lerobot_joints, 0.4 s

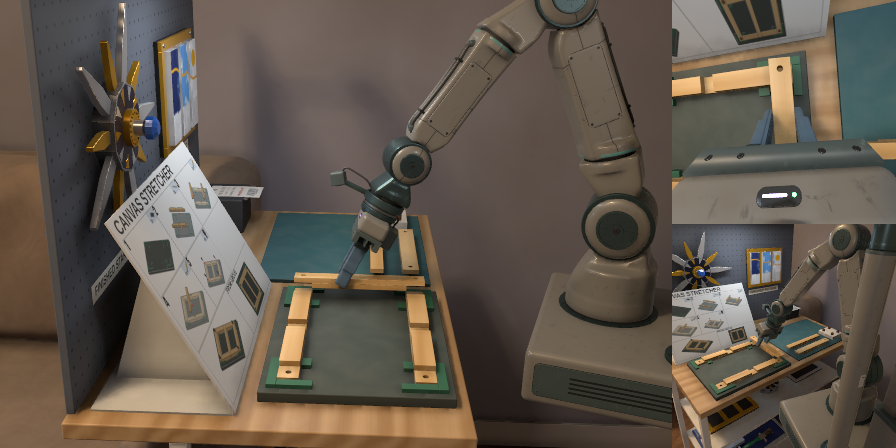R joints 3 16 26 130 -9 9 -168, 485 185 856, 39 25 -89, 32 -94 -12, 29. Torso joints 408. Camera 61 1344 1386, 33 -88 -33, -93 -36 2
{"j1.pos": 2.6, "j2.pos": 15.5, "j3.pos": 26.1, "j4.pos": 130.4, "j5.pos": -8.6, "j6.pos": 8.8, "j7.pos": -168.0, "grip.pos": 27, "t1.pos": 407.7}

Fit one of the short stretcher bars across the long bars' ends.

{"j1.pos": -1.7, "j2.pos": 17.2, "j3.pos": 22.0, "j4.pos": 131.0, "j5.pos": -18.6, "j6.pos": 6.5, "j7.pos": -158.1, "grip.pos": 17, "t1.pos": 407.9}
